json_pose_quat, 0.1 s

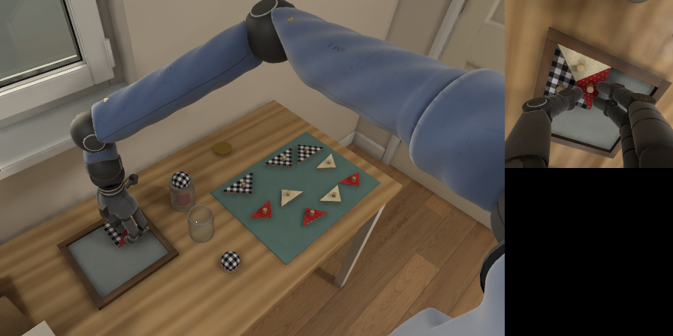R 809 -275 799, -1 1 -100, -100 0 1, 19, tips 0 -22 177, 15 22 178, -15 17 178. Camera 266 100 1691, 29 -63 -72, -88 -47 6
{"arm": {"position": [0.809, -0.275, 0.799], "rotation": [0.000, 0.708, -0.706, -0.004], "gripper": 0.019, "thumb": [0.000, -0.022, 0.177], "index": [0.015, 0.022, 0.178], "middle": [-0.015, 0.017, 0.178]}}

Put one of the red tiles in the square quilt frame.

{"arm": {"position": [0.808, -0.277, 0.820], "thumb": [0.000, -0.023, 0.177], "index": [0.015, 0.022, 0.179], "middle": [-0.015, 0.019, 0.178]}}
